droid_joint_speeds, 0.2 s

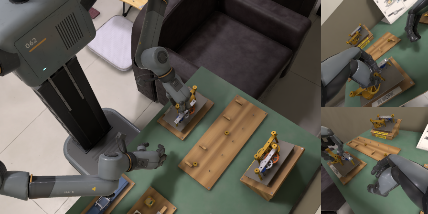R joints 30 46 -63 88 -91 29 -166, 439 19 64, -39 55 -74, 90 41 -16, 30, tips 17 23 123, 26 70 125, 6 70 125, -15 71 121. L joints 2 67 -53 132 -3 -60 77, 415 195 94, 3 0 -100, -100 3 -3, 17, tips 16 -26 124, 25 -61 123, 6 -58 123, -13 -42 57. Torso joints 806. Base. Camera 793 -230 1158, -35 32 -88, 75 66 -7

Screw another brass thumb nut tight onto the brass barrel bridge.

[-0.01, 0.00, 0.00, 0.00, 0.01, 0.00, -0.02, 0.69, 0.000, 0.000, 0.000, 0.000, 0.000, 0.000, 0.000, 0.000, 0.000, 0.000, 0.000, 0.000, 0.01, 0.09, 0.08, -0.03, 0.11, 0.09, -0.03, 0.96, 0.000, 0.007, 0.003, 0.000, -0.010, 0.003, 0.000, -0.013, 0.003, 0.000, 0.000, 0.000, 0.000, 0.000, 0.000, 0.00]
